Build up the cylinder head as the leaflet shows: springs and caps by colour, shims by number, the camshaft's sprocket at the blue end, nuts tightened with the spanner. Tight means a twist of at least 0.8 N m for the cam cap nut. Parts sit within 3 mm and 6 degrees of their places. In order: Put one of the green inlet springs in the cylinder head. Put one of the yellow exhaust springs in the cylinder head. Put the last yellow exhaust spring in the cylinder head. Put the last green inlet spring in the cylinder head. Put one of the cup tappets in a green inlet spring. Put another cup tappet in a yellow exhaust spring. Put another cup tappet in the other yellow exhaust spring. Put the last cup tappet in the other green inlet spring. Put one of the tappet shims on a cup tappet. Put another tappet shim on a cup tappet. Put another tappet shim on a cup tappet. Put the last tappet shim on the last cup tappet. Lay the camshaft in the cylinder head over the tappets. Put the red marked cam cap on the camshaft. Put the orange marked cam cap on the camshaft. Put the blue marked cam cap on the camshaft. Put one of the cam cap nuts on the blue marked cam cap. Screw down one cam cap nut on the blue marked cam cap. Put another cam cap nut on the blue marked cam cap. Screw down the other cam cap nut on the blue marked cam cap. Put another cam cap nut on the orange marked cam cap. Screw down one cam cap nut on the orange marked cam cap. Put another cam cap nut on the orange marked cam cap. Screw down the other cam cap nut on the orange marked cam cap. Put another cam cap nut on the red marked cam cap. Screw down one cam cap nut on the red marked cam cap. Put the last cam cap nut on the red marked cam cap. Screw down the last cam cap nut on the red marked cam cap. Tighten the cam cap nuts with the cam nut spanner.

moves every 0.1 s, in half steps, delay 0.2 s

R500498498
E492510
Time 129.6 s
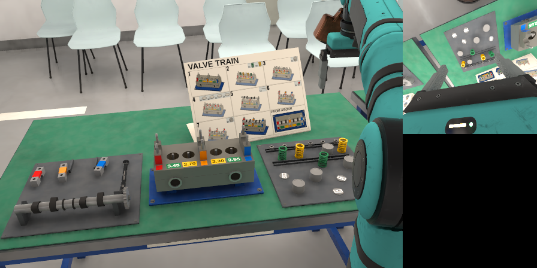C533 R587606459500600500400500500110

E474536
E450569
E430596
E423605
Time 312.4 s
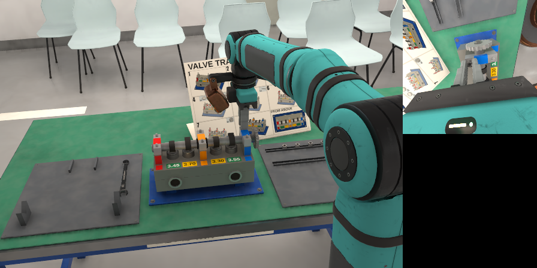C533 R525642476500600500494500400012

R501498497500636500500
R502498496500636500500
R501498496500634500500
R502498497500634500500
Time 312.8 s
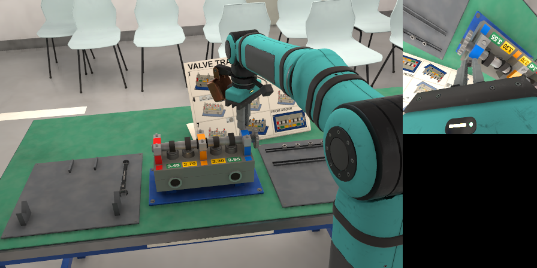C533 R525642476500600500422500437012

R501498496500634500500
R501498496500634500500
R502498496500634500500
R501498496500634500500
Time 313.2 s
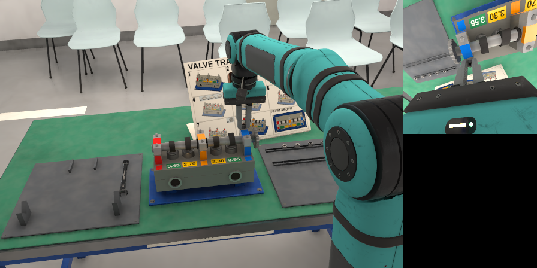C533 R525642476500600500401500515012

R503498496500634500500
R502498496500634500500
R503498497500634500500
R502498496498634499500
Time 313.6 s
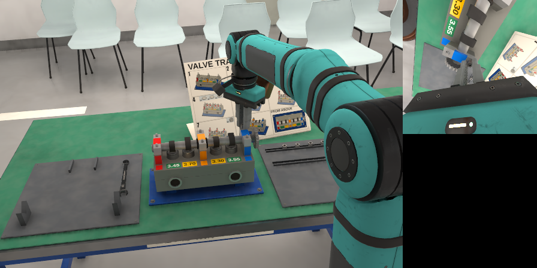C533 R525642476500600501444499583012

R501498496498634499500
R502498496498634500500
R501498496498634500500
R503498497498634501500
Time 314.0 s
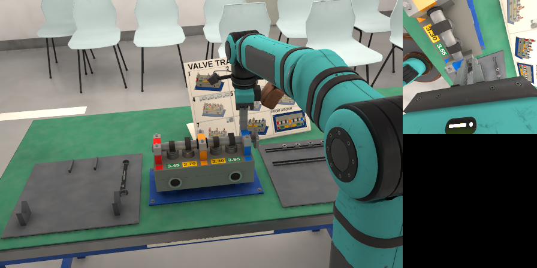C533 R525642476500600501524499597012

R502498496498632501500
R502498496500598500500
R502498497500552500500
hold
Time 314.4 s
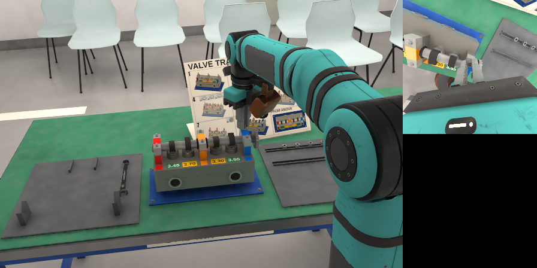C533 R525643476500600500587500549012

hold
hold
R501498496500500500510
hold
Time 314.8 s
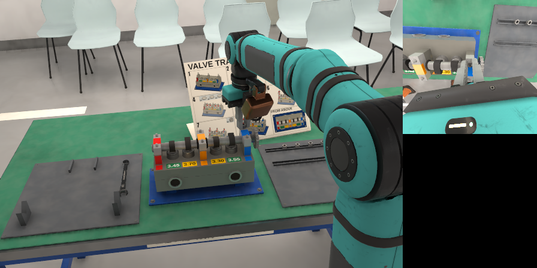C533 R525643476500600500593500537012

hold
hold
R501498498500484500500
R501496498500440500500
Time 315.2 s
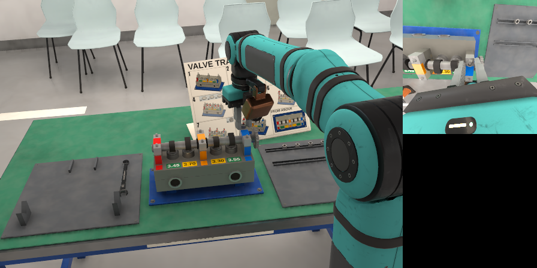C533 R525643475500600500593500537022

R501496498500398500500
R501496498500374500500
R501498498500368500500
R500498497500366500500
